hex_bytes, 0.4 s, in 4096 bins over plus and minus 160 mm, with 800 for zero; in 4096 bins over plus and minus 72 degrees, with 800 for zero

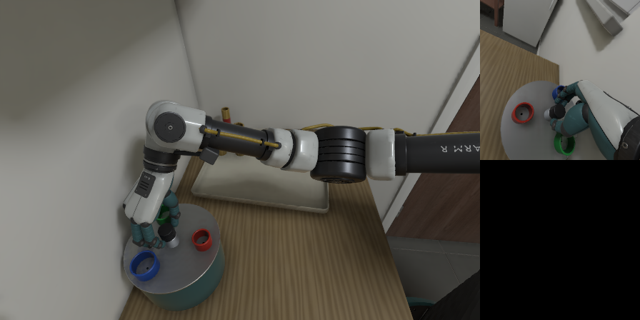R -188 416 264, 0 100 0, -51 0 -86, 32, tips 15 23 124, 24 70 125, 6 71 125, -10 40 66, -21 39 59. Base. Camera 1325, -6 67 74, 100 9 0

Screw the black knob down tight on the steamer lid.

8057F88007FE8027D3AA0800800800800800800800800800800800800800800800800800800
